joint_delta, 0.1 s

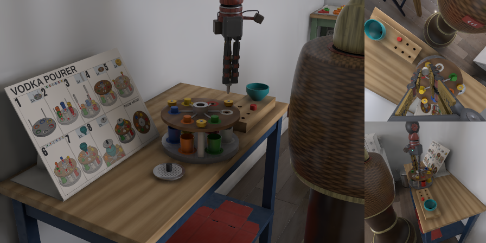R joints 9 23 15 132 -6 10 -32, 395 -63 1021, -1 -2 -100, -48 88 -1, 19. Torso joints 413. Camera 37 1176 1448, 35 -84 -41, -93 -38 -1

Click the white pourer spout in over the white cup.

R433505505514509479479490 T502
